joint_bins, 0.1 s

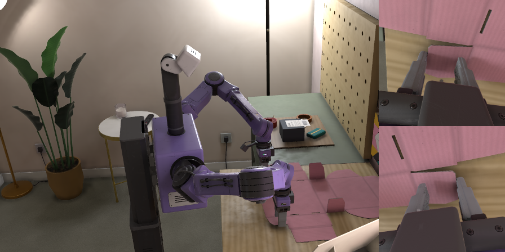R joints 128 50 43 128 -59 -71 89, 395 -180 32, 1 6 -100, -8 -99 -6, 46. L joints 120 46 51 120 -57 -74 80, 424 159 32, -1 -7 -100, -8 -99 7, 46. Torso joints 662. Base. Camera -7 -1486 1063, 7 90 -42, 99 -11 -8

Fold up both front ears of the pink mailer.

130 124 132 126 134 126 130 121 130 125 131 127 133 126 131 121 128 128 128 128
